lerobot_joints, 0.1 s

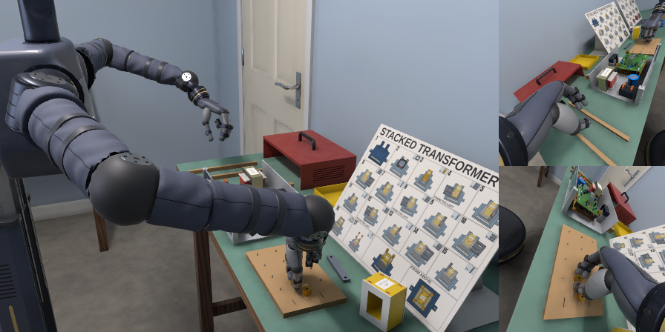R joints 70 66 -91 80 124 -56 -79, 510 -358 850, 0 0 -100, 25 97 0, 13, tips 15 30 124, 24 59 125, 6 57 125, -10 40 66, -21 39 59. L joints 96 83 -114 109 124 -33 -23, 467 298 953, -8 -39 -92, -86 49 -14, 22, tips 14 -28 124, 24 -65 125, 6 -65 125, -10 -41 66, -22 -39 60. Torso joints 708. Base. Camera 244 -1076 1397, 22 90 -37, 97 -24 -2
{"right_j1.pos": 70.2, "right_j2.pos": 66.0, "right_j3.pos": -91.4, "right_j4.pos": 80.2, "right_j5.pos": 124.1, "right_j6.pos": -55.9, "right_j7.pos": -79.0, "right_grip.pos": 14, "right_thumb_x.pos": 15.3, "right_thumb_y.pos": 30.3, "right_thumb_z.pos": 124.4, "right_index_x.pos": 23.8, "right_index_y.pos": 59.2, "right_index_z.pos": 125.3, "right_middle_x.pos": 6.4, "right_middle_y.pos": 57.3, "right_middle_z.pos": 125.0, "right_ring_x.pos": -9.6, "right_ring_y.pos": 40.3, "right_ring_z.pos": 66.2, "right_little_x.pos": -21.1, "right_little_y.pos": 39.1, "right_little_z.pos": 59.4, "left_j1.pos": 96.3, "left_j2.pos": 83.3, "left_j3.pos": -114.3, "left_j4.pos": 109.0, "left_j5.pos": 124.0, "left_j6.pos": -32.9, "left_j7.pos": -23.5, "left_grip.pos": 23, "left_thumb_x.pos": 14.5, "left_thumb_y.pos": -27.8, "left_thumb_z.pos": 124.4, "left_index_x.pos": 23.8, "left_index_y.pos": -64.9, "left_index_z.pos": 125.1, "left_middle_x.pos": 5.8, "left_middle_y.pos": -65.0, "left_middle_z.pos": 125.0, "left_ring_x.pos": -10.2, "left_ring_y.pos": -40.7, "left_ring_z.pos": 66.3, "left_little_x.pos": -21.8, "left_little_y.pos": -39.4, "left_little_z.pos": 59.7, "t1.pos": 707.7, "forward.pos": 0.0, "left.pos": 0.0, "turn_left.pos": 0.0}

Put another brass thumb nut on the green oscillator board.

{"right_j1.pos": 70.5, "right_j2.pos": 66.2, "right_j3.pos": -91.3, "right_j4.pos": 80.5, "right_j5.pos": 123.9, "right_j6.pos": -56.2, "right_j7.pos": -78.6, "right_grip.pos": 0, "right_thumb_x.pos": 15.3, "right_thumb_y.pos": 35.3, "right_thumb_z.pos": 123.4, "right_index_x.pos": 23.7, "right_index_y.pos": 58.6, "right_index_z.pos": 125.2, "right_middle_x.pos": 6.4, "right_middle_y.pos": 54.2, "right_middle_z.pos": 124.7, "right_ring_x.pos": -9.7, "right_ring_y.pos": 40.4, "right_ring_z.pos": 65.6, "right_little_x.pos": -20.9, "right_little_y.pos": 39.4, "right_little_z.pos": 59.3, "left_j1.pos": 96.3, "left_j2.pos": 83.4, "left_j3.pos": -114.3, "left_j4.pos": 109.0, "left_j5.pos": 124.0, "left_j6.pos": -32.9, "left_j7.pos": -23.5, "left_grip.pos": 23, "left_thumb_x.pos": 14.6, "left_thumb_y.pos": -28.0, "left_thumb_z.pos": 124.4, "left_index_x.pos": 23.9, "left_index_y.pos": -64.6, "left_index_z.pos": 125.1, "left_middle_x.pos": 5.8, "left_middle_y.pos": -65.0, "left_middle_z.pos": 125.0, "left_ring_x.pos": -10.2, "left_ring_y.pos": -40.7, "left_ring_z.pos": 66.3, "left_little_x.pos": -21.7, "left_little_y.pos": -39.5, "left_little_z.pos": 59.5, "t1.pos": 707.8, "forward.pos": 0.0, "left.pos": 0.0, "turn_left.pos": 0.0}
